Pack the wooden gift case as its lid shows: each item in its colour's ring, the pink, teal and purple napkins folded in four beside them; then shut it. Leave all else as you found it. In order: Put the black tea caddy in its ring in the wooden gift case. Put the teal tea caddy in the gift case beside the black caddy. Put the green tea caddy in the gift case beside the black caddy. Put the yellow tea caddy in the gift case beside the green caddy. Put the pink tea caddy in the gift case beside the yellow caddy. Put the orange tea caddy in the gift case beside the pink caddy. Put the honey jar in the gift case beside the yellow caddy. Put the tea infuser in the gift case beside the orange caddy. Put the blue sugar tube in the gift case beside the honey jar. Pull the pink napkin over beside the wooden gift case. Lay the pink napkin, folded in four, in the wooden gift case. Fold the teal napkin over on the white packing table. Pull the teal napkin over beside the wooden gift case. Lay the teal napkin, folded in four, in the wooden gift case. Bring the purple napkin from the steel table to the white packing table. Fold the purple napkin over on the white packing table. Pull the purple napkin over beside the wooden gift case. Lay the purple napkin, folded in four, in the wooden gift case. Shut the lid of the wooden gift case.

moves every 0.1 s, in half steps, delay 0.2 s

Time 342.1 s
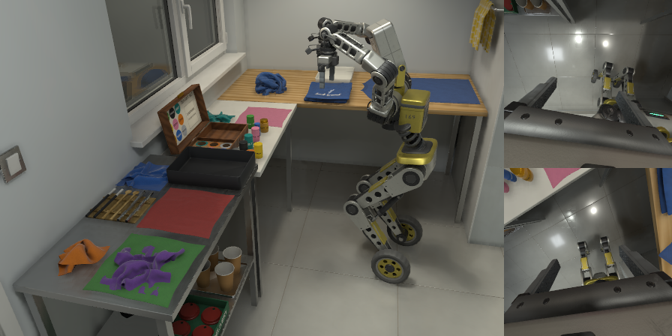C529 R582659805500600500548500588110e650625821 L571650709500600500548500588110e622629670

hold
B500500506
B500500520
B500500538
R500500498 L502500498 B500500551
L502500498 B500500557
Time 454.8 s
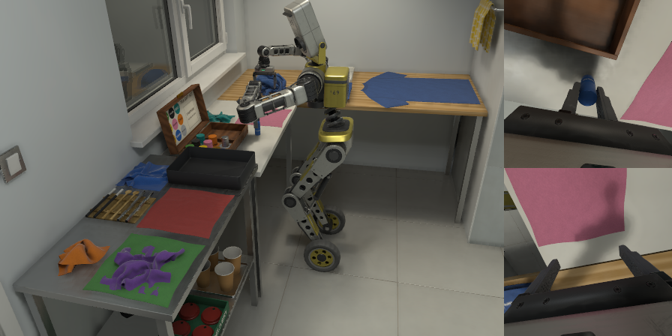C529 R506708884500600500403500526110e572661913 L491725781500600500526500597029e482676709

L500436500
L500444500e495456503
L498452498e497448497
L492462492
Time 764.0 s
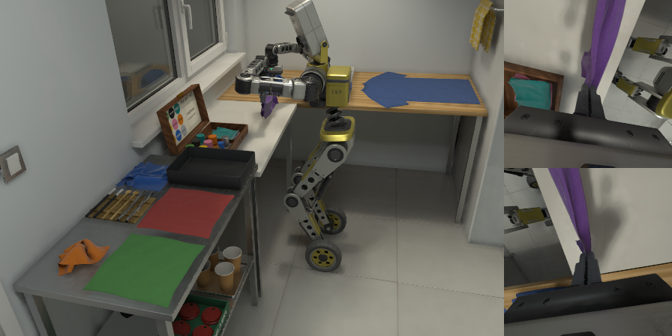C529 R517700860500600500403500526002e567655911 L501700800500600500597500475002e480652731

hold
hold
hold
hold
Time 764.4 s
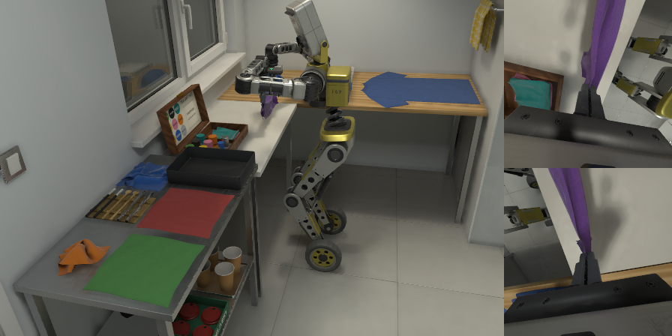C529 R517700860500600500403500526002e567655911 L501700800500600500597500475002e480652731

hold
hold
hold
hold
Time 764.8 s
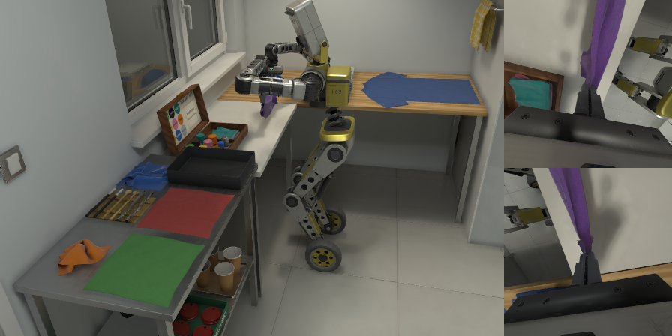C529 R517700860500600500403500526002e567655911 L501700800500600500597500475002e480652731

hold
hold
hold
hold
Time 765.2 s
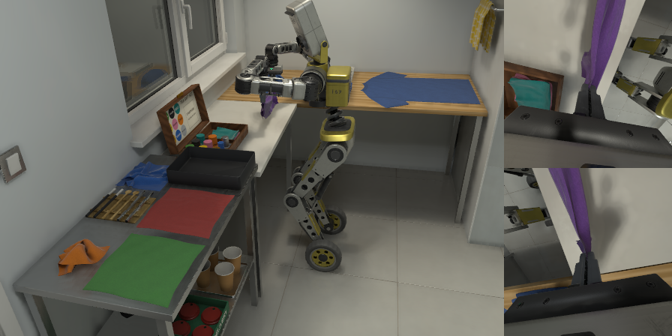C529 R517700860500600500403500526002e567655911 L501700800500600500597500475002e480652731

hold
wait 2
R498516502500500498500 L497516503500502498500
R495530505499500496500 L493530508
R490536508499502496500 L490536508499500496500
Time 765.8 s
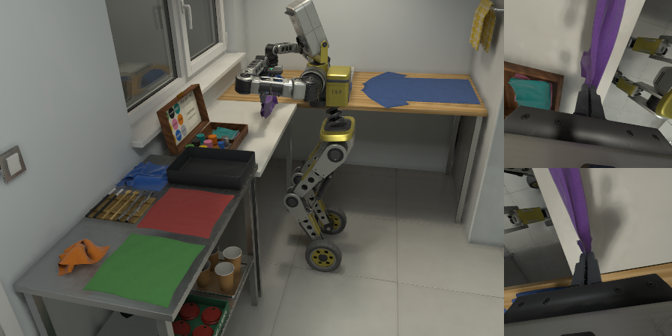C529 R517701860501600500403501526002e567656911 L501702800501600500597499474002e480652731

R488534509499500496500 L488534509499500496500
R487532507499500496500 L487532507499500496500
R485532507499500494500 L485532505499500494500
R481532506497500495500 L481532506499500494500
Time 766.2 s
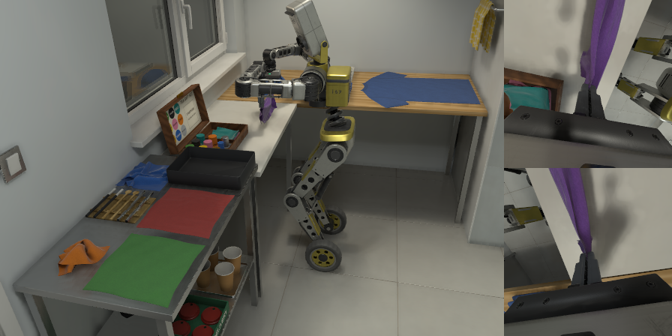C529 R514709862504600499404504526002e566658911 L498709802504600499596496474002e480657732

R477532505497500495500 L477530507499500494500
R473530508498500492500e474504493 L473530508496500493500
R469530509498500492500e469504490 L469530509496500493500
R465532510498500492500e467508489 L465532510498500492500
